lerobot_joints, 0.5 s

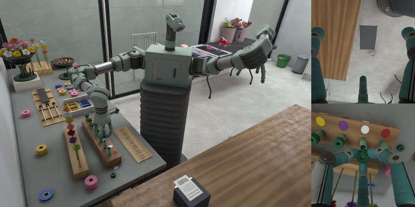R joints 82 48 -85 105 120 -111 67, 486 -257 148, 0 -1 -100, 90 43 -1, 19, tips 0 -18 146, 15 9 146, -15 9 145. L joints 119 29 46 124 12 120 64, 48 503 405, 0 0 -100, 0 -100 0, 142, tips 0 82 147, 71 -41 147, -71 -41 147. Torso joints 396. Base. Camera 1271 154 858, -85 -15 -51, -20 98 4
{"right_j1.pos": 81.9, "right_j2.pos": 48.4, "right_j3.pos": -84.8, "right_j4.pos": 104.8, "right_j5.pos": 120.2, "right_j6.pos": -110.6, "right_j7.pos": 66.7, "right_grip.pos": 13, "right_thumb_x.pos": 0.0, "right_thumb_y.pos": -18.1, "right_thumb_z.pos": 145.9, "right_index_x.pos": 15.0, "right_index_y.pos": 8.6, "right_index_z.pos": 145.7, "right_middle_x.pos": -15.0, "right_middle_y.pos": 8.8, "right_middle_z.pos": 145.4, "left_j1.pos": 119.0, "left_j2.pos": 28.6, "left_j3.pos": 45.9, "left_j4.pos": 124.2, "left_j5.pos": 11.7, "left_j6.pos": 120.2, "left_j7.pos": 63.7, "left_grip.pos": 100, "left_thumb_x.pos": 0.0, "left_thumb_y.pos": 82.0, "left_thumb_z.pos": 146.6, "left_index_x.pos": 71.1, "left_index_y.pos": -41.0, "left_index_z.pos": 146.5, "left_middle_x.pos": -71.1, "left_middle_y.pos": -41.0, "left_middle_z.pos": 146.5, "t1.pos": 396.2, "forward.pos": 0.0, "left.pos": 0.0, "turn_left.pos": 0.0}

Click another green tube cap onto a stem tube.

{"right_j1.pos": 78.5, "right_j2.pos": 46.8, "right_j3.pos": -86.0, "right_j4.pos": 103.4, "right_j5.pos": 115.1, "right_j6.pos": -109.1, "right_j7.pos": 66.4, "right_grip.pos": 3, "right_thumb_x.pos": 0.0, "right_thumb_y.pos": -0.6, "right_thumb_z.pos": 137.4, "right_index_x.pos": -5.5, "right_index_y.pos": -4.2, "right_index_z.pos": 133.3, "right_middle_x.pos": 3.0, "right_middle_y.pos": -2.4, "right_middle_z.pos": 134.3, "left_j1.pos": 119.1, "left_j2.pos": 28.6, "left_j3.pos": 45.9, "left_j4.pos": 124.2, "left_j5.pos": 11.7, "left_j6.pos": 120.2, "left_j7.pos": 63.7, "left_grip.pos": 100, "left_thumb_x.pos": 0.0, "left_thumb_y.pos": 82.0, "left_thumb_z.pos": 146.6, "left_index_x.pos": 71.1, "left_index_y.pos": -41.1, "left_index_z.pos": 146.5, "left_middle_x.pos": -71.1, "left_middle_y.pos": -41.0, "left_middle_z.pos": 146.5, "t1.pos": 396.2, "forward.pos": -0.1, "left.pos": 0.1, "turn_left.pos": 0.0}
